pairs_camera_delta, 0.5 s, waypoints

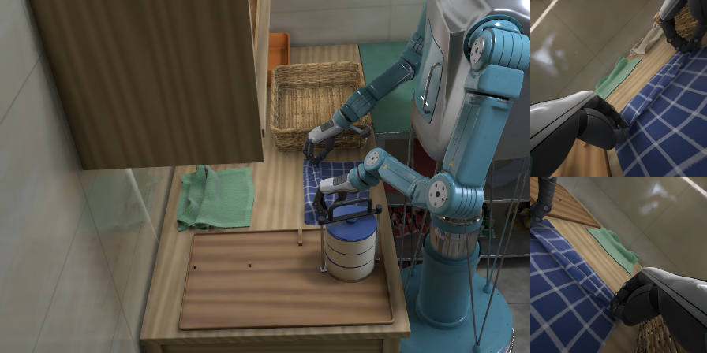R 155 -48 1947, -9 79 61, -99 0 -15, 0, tips 14 46 121, 21 55 125, 4 56 124. L 172 90 1772, -10 75 65, 98 18 -6, 0, tips 17 -42 123, 22 -56 125, 4 -54 123. Base. Camera 1221, -7 -77 -63

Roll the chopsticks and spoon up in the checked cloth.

R: position x=+9 y=-5 z=-3 grip=+19 thumb thumb_x=+1 thumb_y=-18 thumb_z=+3 index index_x=+0 index_y=+10 index_z=+1 middle middle_x=+0 middle_y=+10 middle_z=+1 | L: position x=+8 y=-4 z=-5 grip=+22 thumb thumb_x=-2 thumb_y=+15 thumb_z=+1 index index_x=+0 index_y=-11 index_z=+0 middle middle_x=+0 middle_y=-13 middle_z=+2
